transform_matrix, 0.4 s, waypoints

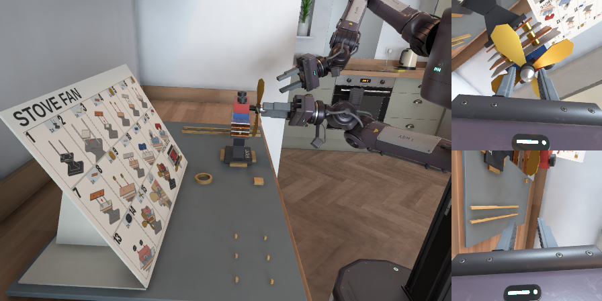R 582 -116 204, 89 24 -40, 35 23 91, 34. L 650 63 163, 100 -4 0, 3 78 62, 36. Base. Camera 758 853 381, 0 -91 -40, -100 -2 5
right matrix: -0.310 0.345 0.886 0.582 0.943 0.227 0.241 -0.116 -0.118 0.910 -0.396 0.204; gripper: 0.034
left matrix: 0.024 0.029 0.999 0.650 0.622 0.782 -0.038 0.063 -0.783 0.623 0.001 0.163; gripper: 0.036
base: 0.000 0.000 0.000

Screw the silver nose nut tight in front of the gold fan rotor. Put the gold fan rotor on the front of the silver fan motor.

right matrix: -0.310 0.346 0.886 0.581 0.943 0.227 0.241 -0.116 -0.118 0.910 -0.396 0.204
left matrix: 0.026 0.031 0.999 0.650 0.624 0.780 -0.041 0.063 -0.781 0.625 0.001 0.163; gripper: 0.016
base: 0.001 0.000 0.000
